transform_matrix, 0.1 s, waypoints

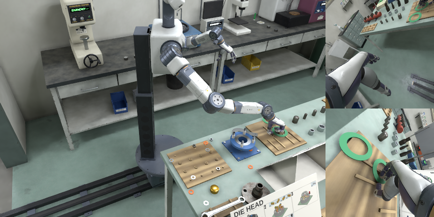R 713 -330 814, 7 -23 -97, 96 27 0, 13, tips 17 28 106, 17 67 107, 6 43 75, -10 40 66, -21 39 59. L 477 244 1016, 0 0 -100, -97 26 0, 96, tips 15 12 123, 21 -106 124, 4 -106 125, -13 -107 122, -28 -104 102. Base. Camera 72 -1501 1906, -3 79 -61, 100 3 -1
right matrix: -0.265 0.962 0.066 0.713 0.933 0.273 -0.234 -0.330 -0.244 -0.001 -0.970 0.814; gripper: 0.013; thumb: 0.017 0.028 0.106; index: 0.017 0.067 0.107; middle: 0.006 0.043 0.075; ring: -0.010 0.040 0.066; little: -0.021 0.039 0.059
left matrix: -0.256 -0.967 -0.003 0.477 -0.967 0.256 0.001 0.244 -0.001 0.003 -1.000 1.016; gripper: 0.096; thumb: 0.015 0.012 0.123; index: 0.021 -0.106 0.124; middle: 0.004 -0.106 0.125; ring: -0.013 -0.107 0.122; little: -0.028 -0.104 0.102
base: 0.000 0.000 0.000

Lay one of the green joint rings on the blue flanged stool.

right matrix: -0.264 0.962 0.065 0.713 0.933 0.272 -0.237 -0.331 -0.246 -0.002 -0.969 0.814; gripper: 0.006; thumb: 0.018 0.032 0.106; index: 0.017 0.062 0.107; middle: 0.006 0.044 0.075
left matrix: -0.259 -0.966 -0.003 0.477 -0.966 0.259 0.002 0.244 -0.001 0.003 -1.000 1.016
